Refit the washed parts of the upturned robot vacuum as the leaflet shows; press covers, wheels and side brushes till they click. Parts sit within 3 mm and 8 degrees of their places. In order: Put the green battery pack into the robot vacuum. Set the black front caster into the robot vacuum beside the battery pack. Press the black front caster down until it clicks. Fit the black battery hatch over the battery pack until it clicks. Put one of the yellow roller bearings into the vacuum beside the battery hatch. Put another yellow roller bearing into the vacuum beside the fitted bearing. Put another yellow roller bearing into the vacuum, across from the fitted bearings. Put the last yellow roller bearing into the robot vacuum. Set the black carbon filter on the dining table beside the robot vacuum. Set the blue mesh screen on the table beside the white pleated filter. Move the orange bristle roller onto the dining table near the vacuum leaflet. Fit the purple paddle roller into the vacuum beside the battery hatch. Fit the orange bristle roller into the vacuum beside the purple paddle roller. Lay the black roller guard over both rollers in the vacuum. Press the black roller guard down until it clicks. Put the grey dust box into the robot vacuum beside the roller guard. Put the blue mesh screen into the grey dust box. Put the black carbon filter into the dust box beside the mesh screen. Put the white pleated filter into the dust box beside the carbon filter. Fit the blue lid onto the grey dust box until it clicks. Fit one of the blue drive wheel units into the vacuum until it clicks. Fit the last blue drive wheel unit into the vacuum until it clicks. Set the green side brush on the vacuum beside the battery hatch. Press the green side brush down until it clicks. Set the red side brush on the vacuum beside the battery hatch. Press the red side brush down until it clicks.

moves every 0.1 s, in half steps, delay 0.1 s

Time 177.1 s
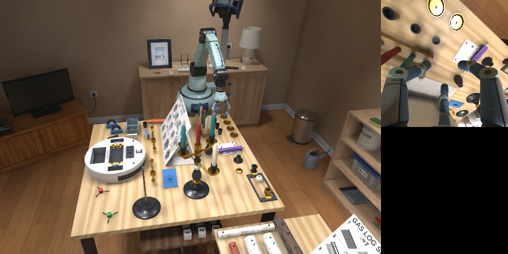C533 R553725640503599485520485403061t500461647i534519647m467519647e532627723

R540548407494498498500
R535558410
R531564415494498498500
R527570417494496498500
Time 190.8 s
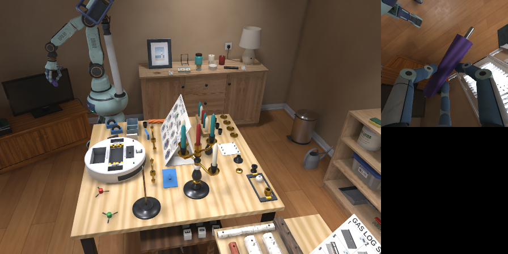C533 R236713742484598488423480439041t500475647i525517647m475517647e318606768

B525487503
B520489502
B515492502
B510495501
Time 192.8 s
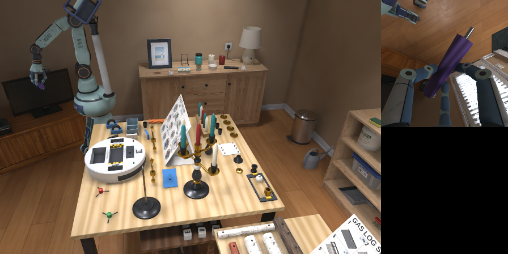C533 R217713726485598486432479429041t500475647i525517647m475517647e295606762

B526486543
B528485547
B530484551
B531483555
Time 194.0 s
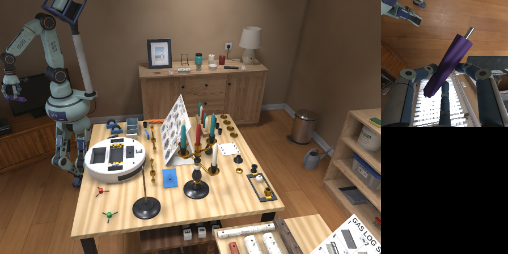C533 R205713664495598480479479404041t500475647i525517647m475517647e252606736

B546476579
B548476581
B548475582
B550474585
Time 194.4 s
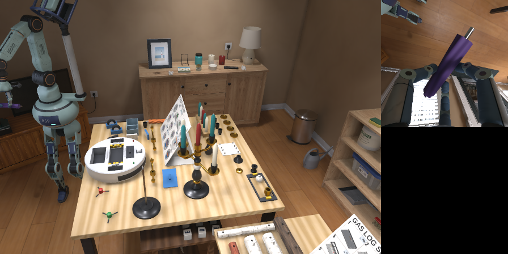C533 R211713636500598479503479402041t500475647i525517647m475517647e239606717

B550475585
B551475586
B550474586
B551474588
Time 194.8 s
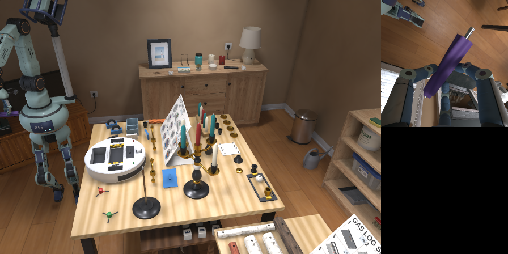C533 R224713609505598480529479406041t500475647i525517647m475517647e230606694

B551474586
B551474586
B551474587
B551474587
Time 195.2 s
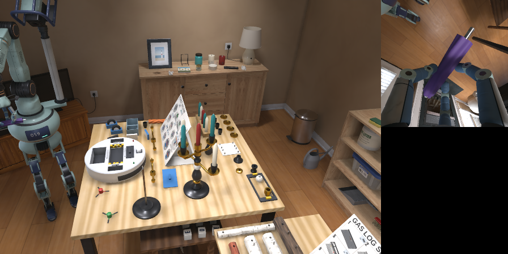C533 R244713586510598482552479417041t500475647i525517647m475517647e228606670

B550474586
B549475584
B549475583
B548475581
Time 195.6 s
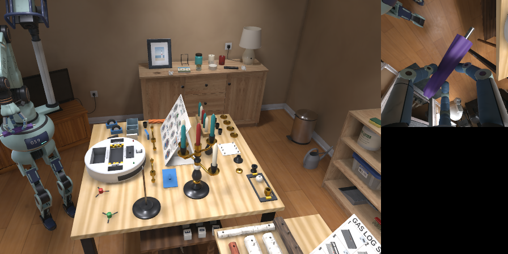C533 R269713569514598485572479433041t500475647i525517647m475517647e232606646

B546476579
B545476578
B545477577
B543477574
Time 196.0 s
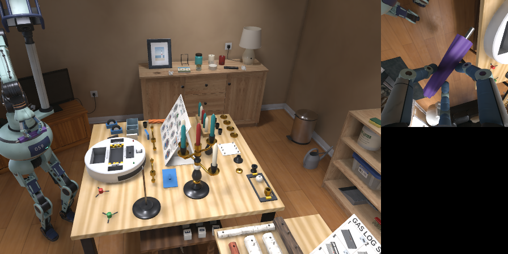C533 R295713560518598489585479452041t500475647i525517647m475517647e240606626

B542478571
B540479568
B538480565
B536480563
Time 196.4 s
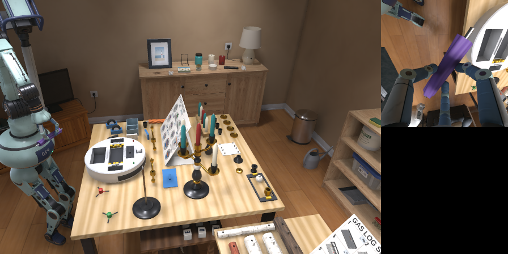C533 R319713557519598493593480471041t500475647i525517647m475517647e252606610

B534481560
B532482556
B530484552
B529485549
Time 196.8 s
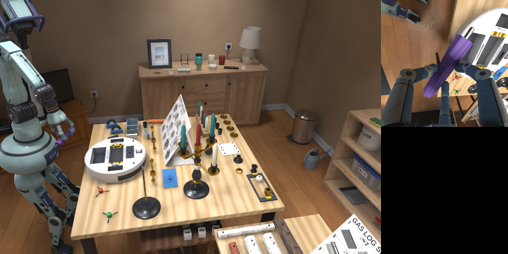C533 R339713559520598497597479487041t500475647i525517647m475517647e264606600

B526486544
B524486541
B521488537
B518489532
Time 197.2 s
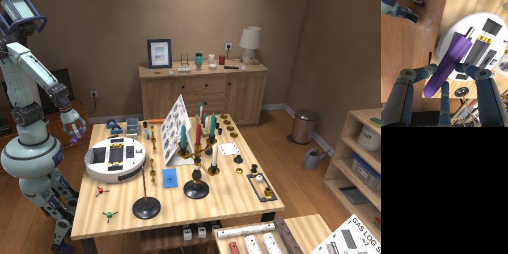C533 R354713562520598499598480500041t500475647i525517647m475517647e274606593

B516490528
B514492524
B511494520
B508495516
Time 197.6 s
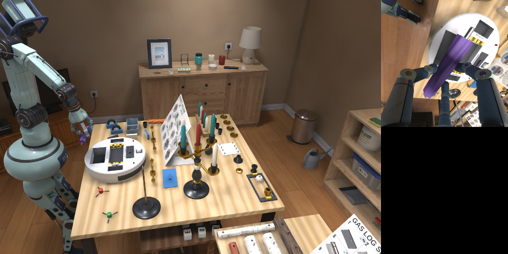C533 R362713565520598501598480507041t500475647i525517647m475517647e280606590

B506496511
B504498506
hold
hold
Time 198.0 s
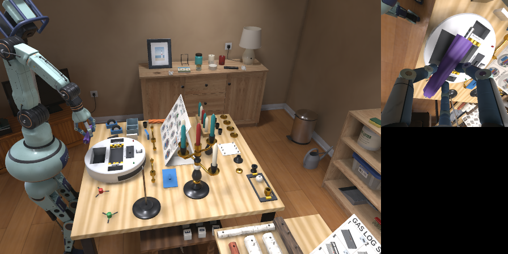C533 R364713566520598501597479509041t500475647i525517647m475517647e282606589

hold
hold
hold
hold
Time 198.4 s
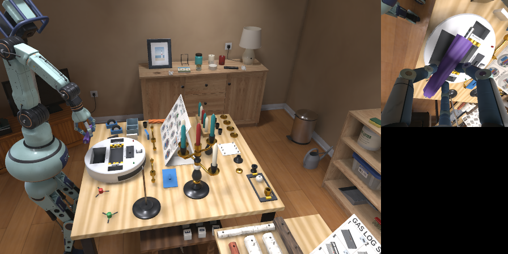C533 R364713566521598501597479509041t500475647i525517647m475517647e282606589

hold
hold
B506500501
B520501503
B535503505
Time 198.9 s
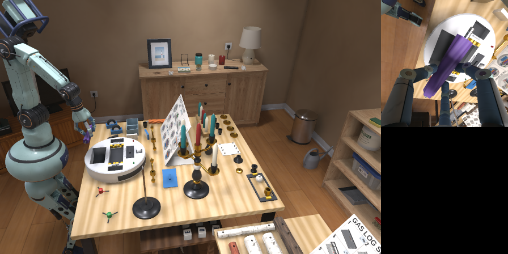C533 R365713566521598501597479510041t500475647i525517647m475517647e285606590

B545504507
B547504507
B539503506
B524502504
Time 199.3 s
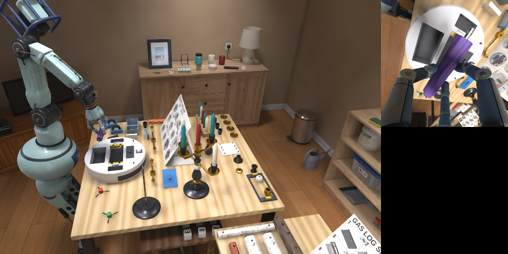C533 R385713573520598502597480511041t500475647i525517647m475517647e303606594

hold
hold
hold
hold
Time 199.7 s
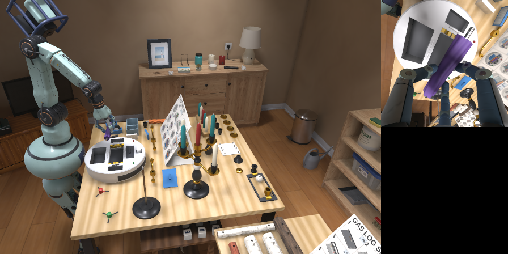C533 R388713574520598502597479512041t500475647i525517647m475517647e305606595

hold
hold
hold
hold
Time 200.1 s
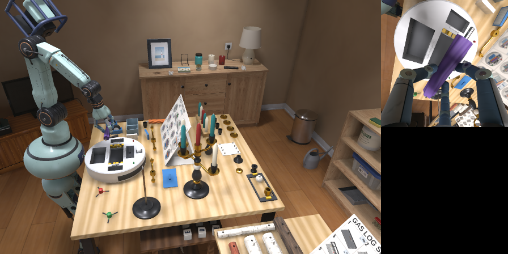C533 R388713574520598502597479512041t500475647i525517647m475517647e305606595

hold
hold
R507516498499500502500
R515534497499498504500
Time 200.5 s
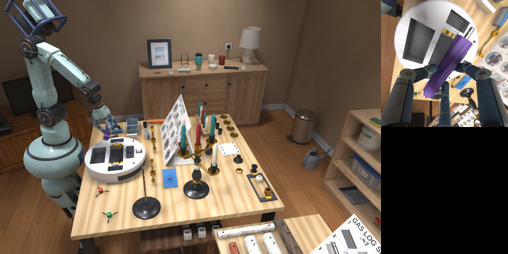C533 R388713574521598502597479512041t500475647i525517647m475517647e307606594

R528556494499496507500
R537570491498494509500
R537578491497494510500
R536576493497494510500
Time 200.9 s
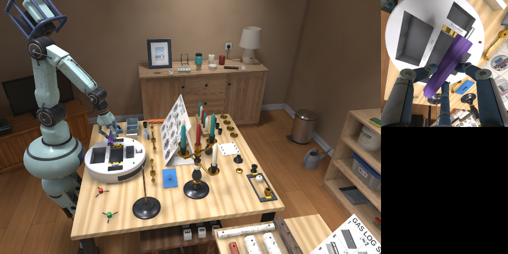C533 R395727573514599501598486515041t500475647i525517647m475517647e326608589

R528566494497494508500
R521552496496496505500
R510534497
R504518498
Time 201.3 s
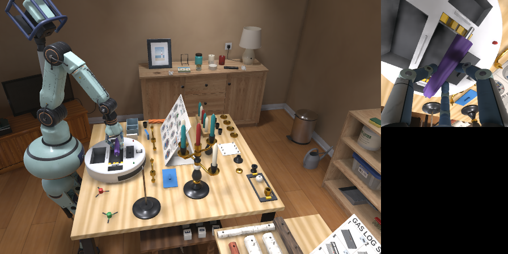C533 R400740572508600499598492519041t500475647i525517647m475517647e340612586

R501508498
hold
hold
R500500500
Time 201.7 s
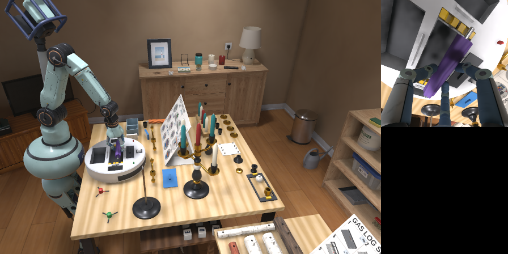C533 R401742571509600499598491519041t500475647i525517647m475517647e342613586

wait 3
R503514502503500500500
R505526504504500498500
R506528502
R503522502501500498500
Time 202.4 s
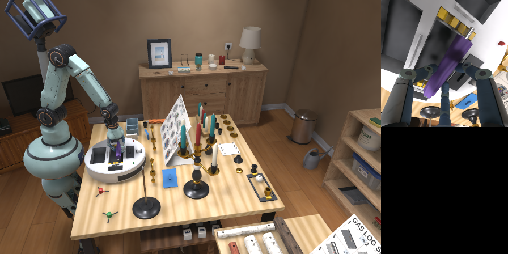C533 R401746572509600501598491519041t500475647i525517647m475517647e345614585

R502514501
R500508500
R500504500
hold
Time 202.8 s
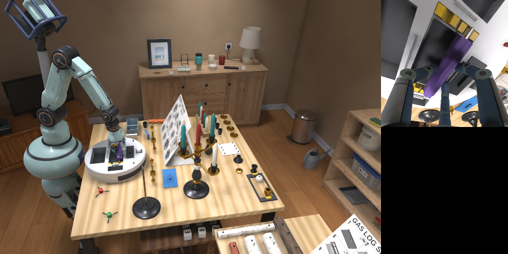C533 R402748572510600501598490519041t500475647i525517647m475517647e347615584

hold
Rt500496499i505503500m495503500
Rt500496498
Rt500496498i505503500m495503500
Rt500494499i506503500m495503500
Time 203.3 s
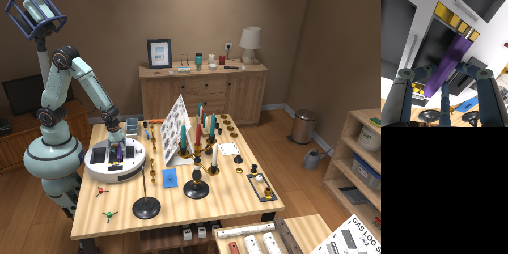C533 R402749572510599501598490519048t500472646i529519647m471519647e347615584

Rt500494501i506503500
Ri506504500
Ri503503501
Ri500503501m499501501
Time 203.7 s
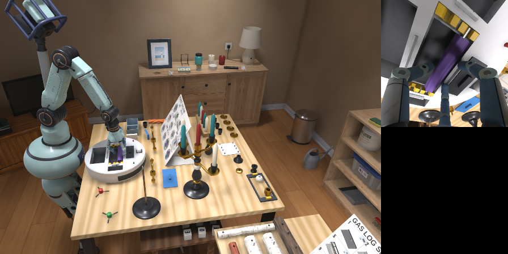C533 R401748572510599501598490519058t500466647i533520647m468520647e347615584

Ri497502501m501500501
Ri494502501m502500501
Ri493502501m504499501
hold
R502498501i501500499m500500499
R504484508i502500499m498501499
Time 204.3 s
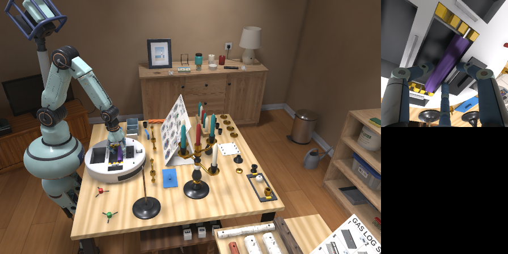C533 R402748572510599501598490519052t500466647i527519648m471519648e347615585

R510468520502500501500t500499500i504501500m497501500
R519462550502492501500t500495500i506502500m495502500
R529466579500482500500i505501500m496501500
R534480596499474502500m498500499
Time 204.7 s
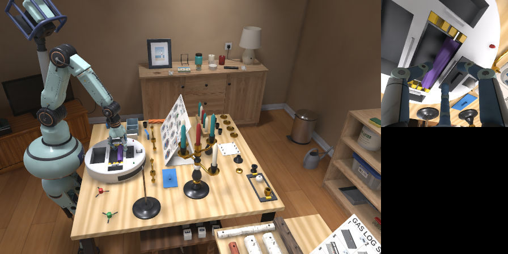C533 R405742580510600502597490523059t500463647i532520647m468520647e343613589

R537492598500470503500i501499499
R539498599500468503500
R537500598500466503500
R536500597502464501500
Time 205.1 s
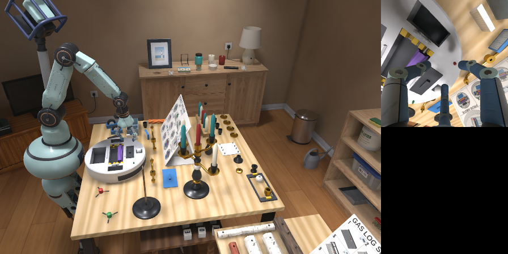C533 R413740601507600503589492544062t500461647i534520647m467520646e348616596

R536500597502464501500
R536500594500464503500
R535500591500462503500
R534500590502462501500
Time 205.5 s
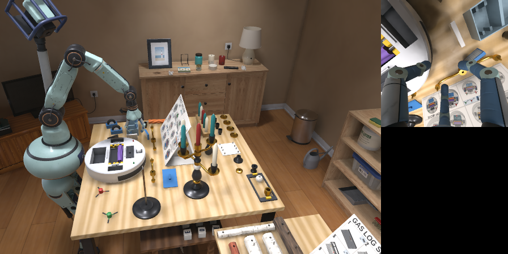C533 R420739622504600503574495567062t500461647i534520646m467520646e355621604

R532502589500464500500
R533502587500464500500
R533500587500464500500
R534500590500464500500
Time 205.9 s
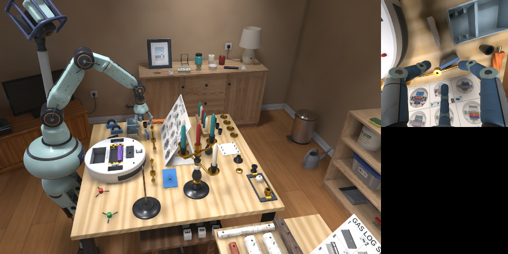C533 R427740642502600504553496585062t500461647i534520646m467520646e362627614

R534500593499464502500
R534500593499464502500
R537502595500464500500
R536504597500464500500
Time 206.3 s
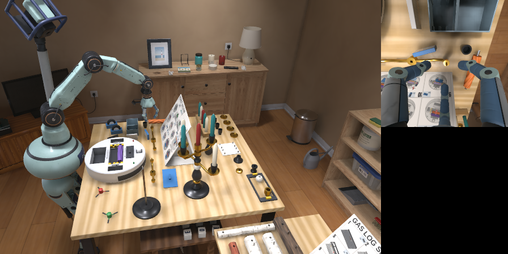C533 R435739662500600502528498596062t500461647i534520646m467520646e369638625

R537510598498466499500
R534526593498470499500
R530544582500472500500
R521554554501478498500
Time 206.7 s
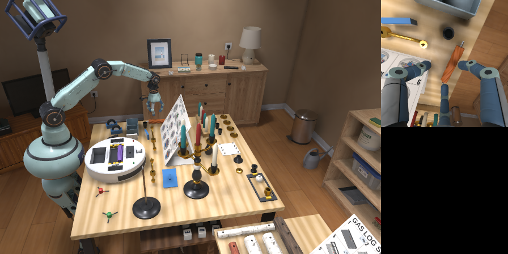C533 R442743683499600500503500600062t500461647i534520646m467520646e376656637

R510558526501484498500
R504546508501492498500
R502528501
R500514500
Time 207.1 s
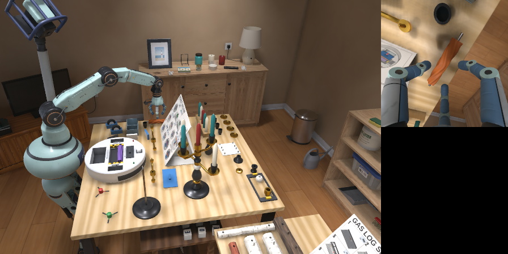C533 R444754689500600500493500600062t500461647i534520646m467520646e378663640

hold
hold
hold
hold
R506512502
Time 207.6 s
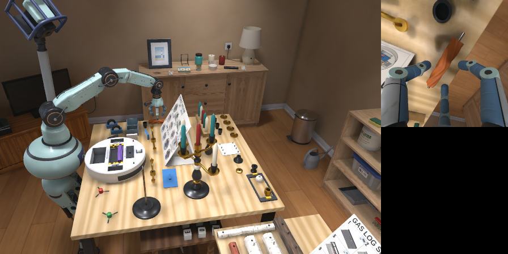C533 R444755689500600501493499600062t500461647i534520646m467520646e378663640

R511524506498500499500
R509534505
R505536504
R502528501
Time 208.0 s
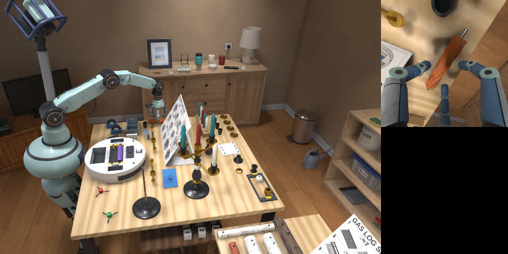C533 R446760689500600500493500600062t500461647i534520646m467520646e380669642

R500518500
R500508500
hold
hold
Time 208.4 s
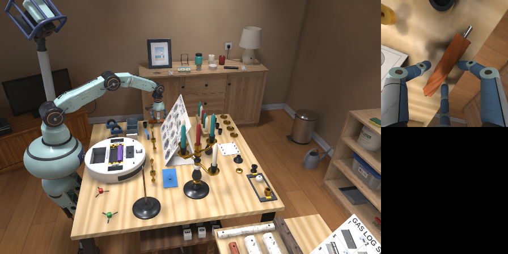C533 R446764690500600500493500600062t500461647i534520646m467520646e380670642

Rt500508500i495497501m504497501
Rt500506501
Rt500506501i495497500m505497500
Rt500507501i494496500m506497500
Rt500508500m505497500
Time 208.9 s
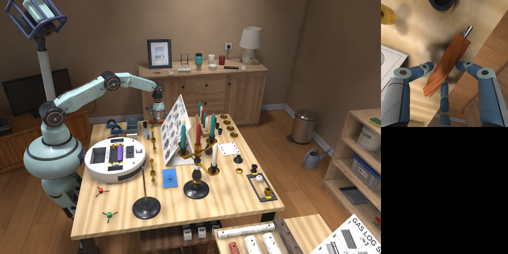C533 R446764690500600500493500600050t500468648i529517647m471517647e380670642

Rt500509499i496498500
Rt500510498i497498499m503498499
Rt500511497i496496498m504497499
R500502500t500512496i496495498m505494498
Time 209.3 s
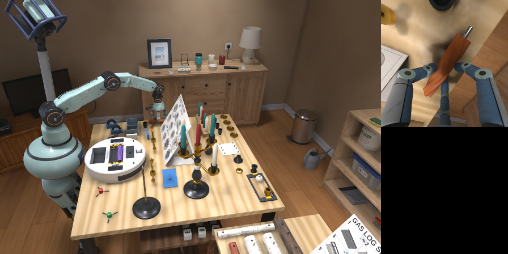C533 R446764690500600500493500600042t500475648i526517647m474517647e380670642

Rt500513495i495492497m506492497
Rt500514494i495490497m505490497
Rt500514494
R500498500
R500482500
R497460500
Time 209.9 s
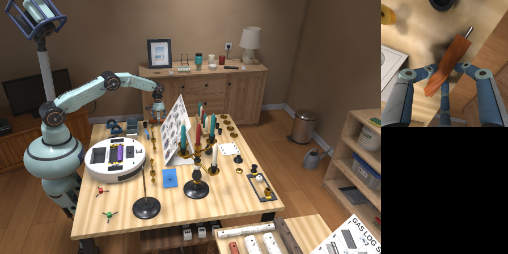C533 R446763690500600500493500600040t500476647i525516647m475516647e380669642

R478434496
R457422487
R442428467
R434442448
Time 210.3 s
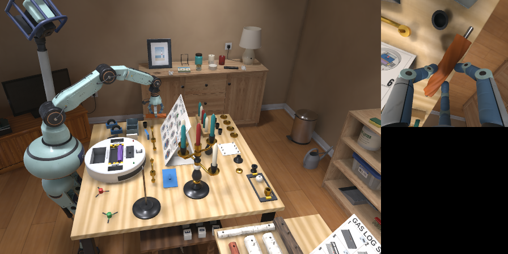C533 R438748686501600500493500600040t500476647i525516647m475516647e373652638

R436456429
R441468416
R448476408
R453482405
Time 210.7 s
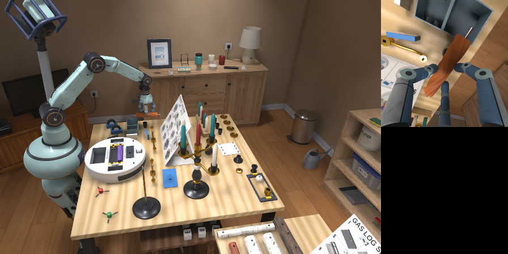C533 R426741672501600501493500600040t500476647i525516647m475516647e365637630

R455484401499512502500
R458488401499526502500
R461490401499540502500
R464492400499554502500
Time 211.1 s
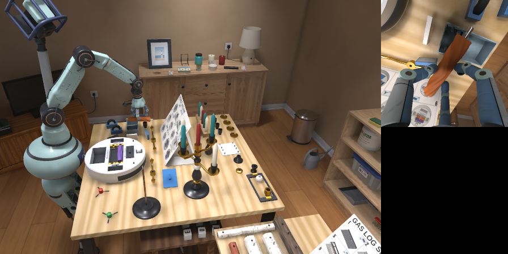C533 R416738647501600501511499599040t500476647i525516647m475516647e355622614

R466492404499560502500
R469494407499562502500
R471496411499564502500
R472496412499564502500
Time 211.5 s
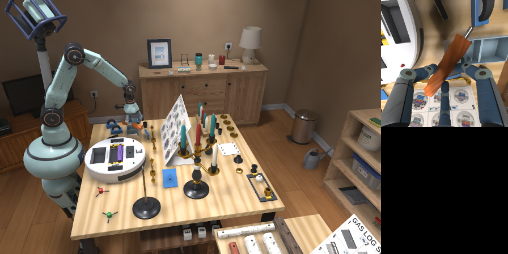C533 R409737627501600501554499584040t500476647i525516647m475516647e348616605

R474496413500564500500
R472496412500562500500
R470498408497562500500
R469500404497560500500
